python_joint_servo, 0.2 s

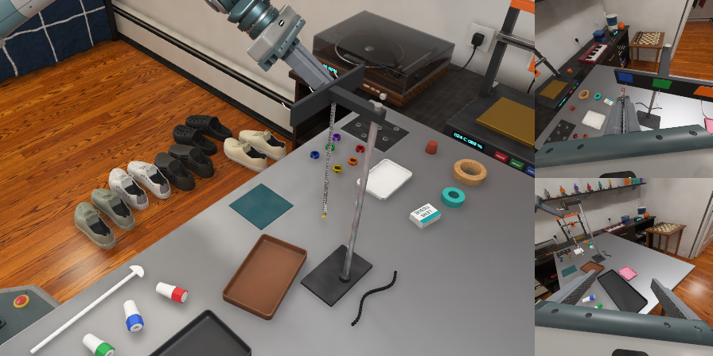R joints 43 24 -19 127 -126 84 27, 643 -74 270, 62 66 -43, 60 -75 -28, 128. L joints -37 121 35 90 78 -44 -131, 763 577 367, 75 20 -63, 25 -97 0, 5. Torso joints 658. Camera 1073 -98 838, -41 61 -68, 83 56 1
right.servo_j([0.759, 0.416, -0.335, 2.213, -2.206, 1.461, 0.470])
right.gripper.move(0.128)
left.servo_j([-0.638, 2.116, 0.613, 1.567, 1.369, -0.771, -2.290])
left.gripper.move(0.005)
torso.move(0.658)

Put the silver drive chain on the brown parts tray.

left.servo_j([-0.583, 2.084, 0.605, 1.606, 1.370, -0.810, -2.305])
left.gripper.move(0.000)
